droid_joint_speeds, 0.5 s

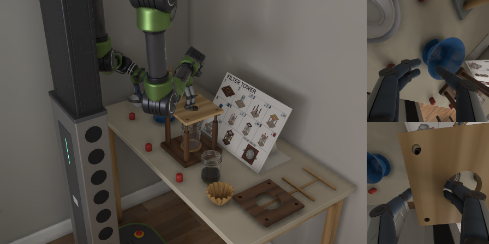R joints -36 -3 102 32 -76 124, 374 61 222, 0 -1 -100, 0 -100 1, 55, tips 0 -36 144, 12 36 147, -12 36 147. L joints 54 -5 78 61 -94 68, 369 360 113, 26 -30 -92, 58 -71 40, 28, tips 0 23 145, 12 -22 147, -12 -22 147. Torso joints 824. Base. Camera -596 -1386 1170, 48 71 -52, 83 -56 0

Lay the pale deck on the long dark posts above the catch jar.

[0.00, 0.00, -0.03, 0.00, 0.02, -0.01, 0.68, 0.000, 0.000, 0.000, 0.000, 0.000, 0.000, 0.000, 0.000, 0.000, 0.01, 0.01, -0.01, 0.00, -0.01, 0.00, 0.77, 0.000, 0.000, 0.000, 0.000, 0.000, 0.000, 0.000, 0.000, 0.000, 0.000, 0.000, 0.000, 0.000]
